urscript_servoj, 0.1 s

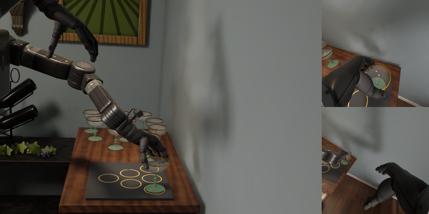R joints 119 67 -71 118 -88 101 -130, 374 -292 501, 0 0 -100, 100 0 0, 96, tips 15 -12 123, 21 106 124, 4 106 125, -13 107 122, -28 104 102. L joints 76 -2 -101 59 33 -66 139, 633 -69 113, 37 -39 -84, -70 -71 2, 83, tips 15 2 125, 21 -97 125, 4 -94 125, -13 -90 122, -28 -91 108. Torso joints 331. Camera 559 -1388 641, 6 97 -24, 100 -4 6
servoj([2.0846, 1.1751, -1.2417, 2.0518, -1.5349, 1.7677, -2.2731]) # right
rq_move(0) # right
set_thumb([0.015, -0.012, 0.123]) # right
set_index([0.021, 0.106, 0.124]) # right
set_middle([0.004, 0.106, 0.125]) # right
set_ring([-0.013, 0.107, 0.122]) # right
set_little([-0.028, 0.104, 0.102]) # right
servoj([1.3247, -0.0333, -1.7693, 1.0242, 0.5700, -1.1447, 2.4216]) # left
rq_move(36) # left
set_thumb([0.015, 0.002, 0.125]) # left
set_index([0.021, -0.097, 0.125]) # left
set_middle([0.004, -0.094, 0.125]) # left
set_ring([-0.013, -0.090, 0.122]) # left
set_little([-0.028, -0.091, 0.108]) # left
set_torso([0.331])

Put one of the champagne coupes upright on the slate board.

servoj([1.3117, -0.0305, -1.7518, 1.0249, 0.5516, -1.1495, 2.4151]) # left
rq_move(77) # left
set_thumb([0.015, -0.014, 0.126]) # left
set_index([0.020, -0.085, 0.127]) # left
set_middle([0.004, -0.090, 0.125]) # left
set_ring([-0.013, -0.091, 0.122]) # left
set_little([-0.028, -0.092, 0.109]) # left
